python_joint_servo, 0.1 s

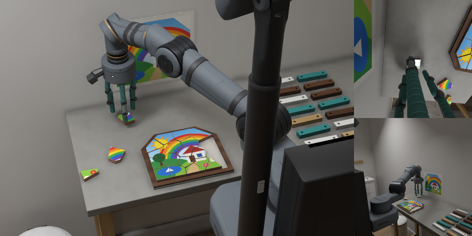R joints -11 -21 68 33 -28 94 38, 651 306 822, 0 0 -100, -55 -83 -1, 58. Torso joints 676. Base. Camera -728 488 1947, 74 -19 -64, -27 -96 -2
arm.servo_j([-0.192, -0.371, 1.187, 0.578, -0.490, 1.639, 0.656])
arm.gripper.move(0.058)
torso.move(0.676)
base.move(0.000, 0.000, 0.000)

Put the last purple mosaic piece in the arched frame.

arm.servo_j([-0.199, -0.361, 1.191, 0.571, -0.491, 1.644, 0.651])
